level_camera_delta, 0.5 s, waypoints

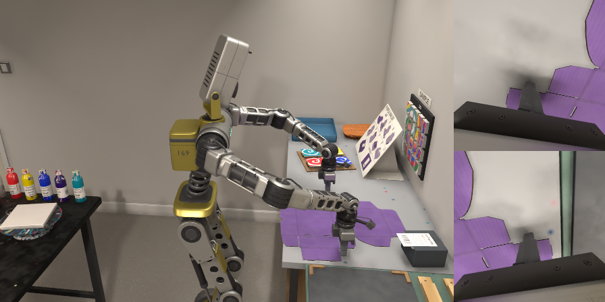R 397 949 1223, 2 100 0, -9 0 -100, 0. L 439 949 1664, 2 100 0, -9 0 -100, 0. Base. Camera 961, -1 40 92, 100 3 0

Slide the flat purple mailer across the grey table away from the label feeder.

R475491503500503502501 L487492501501504502501 B500500500
